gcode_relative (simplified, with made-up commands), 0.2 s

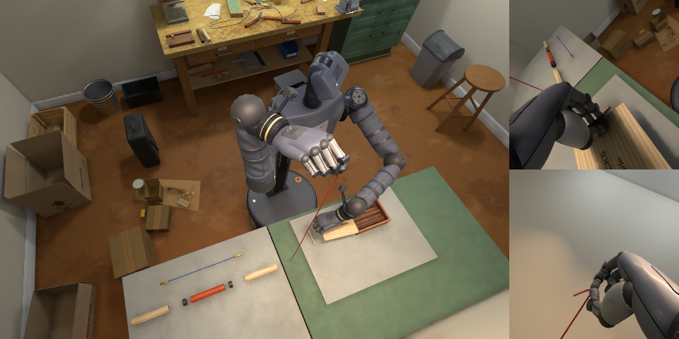R 498 -320 1704, 77 28 -57, 54 20 82, 0, tips 17 41 107, 19 51 108, 6 45 63, -10 43 56, -22 42 51. L 425 -110 930, 3 0 -100, 31 95 1, 8, tips 16 -34 124, 23 -58 125, 4 -57 125, -13 -56 122, -28 -55 109. Base. Camera 647 -580 2170, -44 23 -87, 47 88 0

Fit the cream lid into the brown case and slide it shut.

T1 G91 G1 X0.0 Y0.0 Z0.0 A0.0 B0.0 C0.0 S0.2
T2 G91 G1 X0.2 Y0.3 Z-6.5 A0.0 B0.0 C0.0 S0.0
